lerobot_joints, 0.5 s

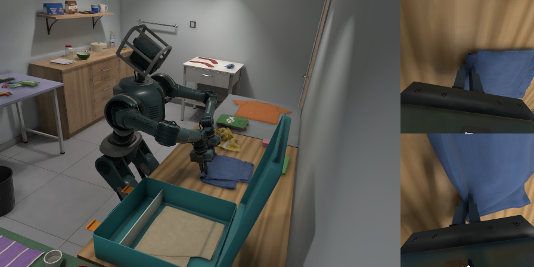R joints 97 30 -116 113 -108 65 -2, 433 -96 805, 24 1 -97, 97 1 24, 9. L joints 77 32 -93 113 -118 83 162, 425 84 802, 23 0 -97, 95 -19 23, 11. Torso joints 323. Base. Camera 693 -1321 1646, -21 87 -45, 96 28 9
{"right_j1.pos": 97.5, "right_j2.pos": 29.8, "right_j3.pos": -116.3, "right_j4.pos": 113.0, "right_j5.pos": -107.9, "right_j6.pos": 65.1, "right_j7.pos": -2.1, "right_grip.pos": 8, "left_j1.pos": 76.6, "left_j2.pos": 32.4, "left_j3.pos": -92.9, "left_j4.pos": 113.1, "left_j5.pos": -117.6, "left_j6.pos": 83.2, "left_j7.pos": 161.7, "left_grip.pos": 10, "t1.pos": 322.9, "forward.pos": 0.0, "left.pos": 0.0, "turn_left.pos": 0.0}

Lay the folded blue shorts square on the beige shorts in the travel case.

{"right_j1.pos": 101.1, "right_j2.pos": 31.0, "right_j3.pos": -113.4, "right_j4.pos": 113.4, "right_j5.pos": -102.5, "right_j6.pos": 67.9, "right_j7.pos": -5.1, "right_grip.pos": 4, "left_j1.pos": 80.1, "left_j2.pos": 33.0, "left_j3.pos": -89.5, "left_j4.pos": 113.9, "left_j5.pos": -113.1, "left_j6.pos": 86.1, "left_j7.pos": 159.9, "left_grip.pos": 5, "t1.pos": 322.8, "forward.pos": 0.0, "left.pos": 0.0, "turn_left.pos": 0.0}
